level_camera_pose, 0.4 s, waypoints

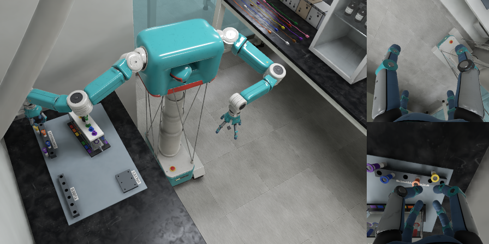R -646 1349 1002, 1 100 1, 9 -1 100, 33, tips 0 -23 123, 23 0 123, 0 23 123, -23 0 123. L 373 1331 1014, 0 100 0, -90 0 -44, 126, tips 0 73 123, 73 0 123, 0 -73 123, -73 0 123. Base. Camera 1483, 7 79 61, 100 -9 0
R339837501501600501509499600033t500500500i500500500m500500500r500500500 L593833503500600500410500456126t500500500i500500500m500500500r500500500 B500500500

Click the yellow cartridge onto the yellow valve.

R332846501501600500509500600033t500499500
